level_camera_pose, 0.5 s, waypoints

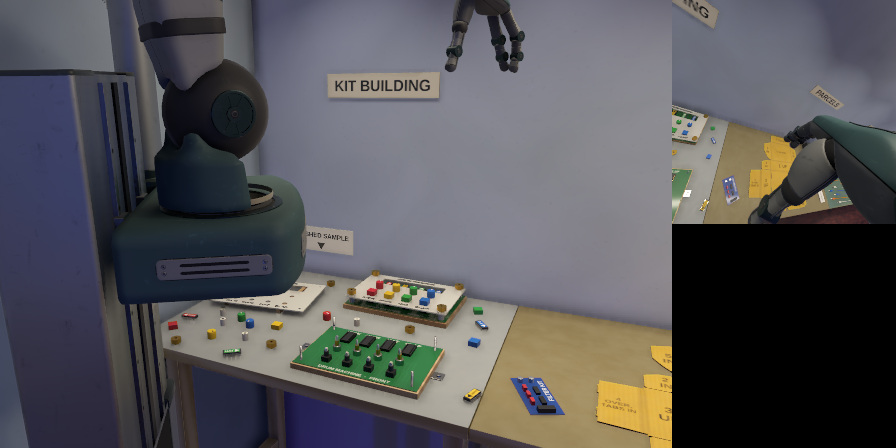R 217 -18 850, 0 100 0, 85 0 52, 96, tips 15 -12 123, 21 106 124, 4 106 125. Base. Camera 550, 0 26 97, 100 1 0
R554495463500600500585500552096t500500500i500500500m500500500 B500500500

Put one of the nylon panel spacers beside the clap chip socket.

R554496463 B512501643
